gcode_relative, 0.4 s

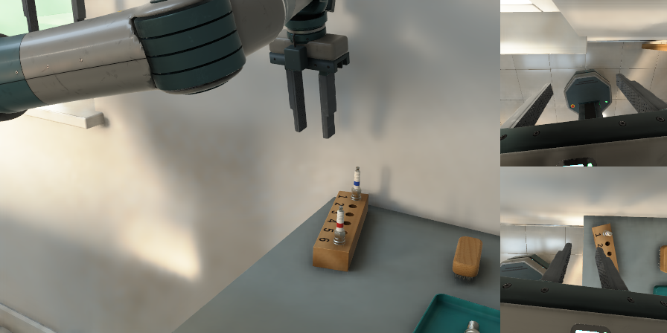R 434 -674 1022, 18 -4 -98, -26 -97 -1, 48. L 522 -21 1145, 0 0 -100, 0 -100 0, 128. Camera -475 -981 1328, 84 40 -37, 42 -91 -2

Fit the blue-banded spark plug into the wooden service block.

T1 G91 G1 X10.0 Y-47.0 Z-24.1 A-0.7 B-2.6 C-3.5 S44.3
T2 G91 G1 X0.0 Y-0.2 Z0.0
